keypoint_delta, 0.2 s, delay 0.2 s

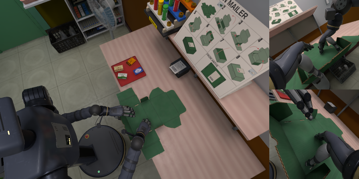R -33 1059 163, -12 99 12, 51 -4 86, 96, tips 16 -11 123, 21 106 124, 3 107 125, -13 107 122, -28 104 102. L -127 995 221, 54 83 -12, -84 53 -10, 96, tips 14 15 122, 21 -106 124, 4 -106 125, -13 -107 122, -28 -104 102. Base. Camera 1926, -7 91 40, 100 7 0

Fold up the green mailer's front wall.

R502513499498496502490504488t500504501i500500500m499490502r500500500l500500500 L598505526362470470378603497t501491503m500501500 B500500500
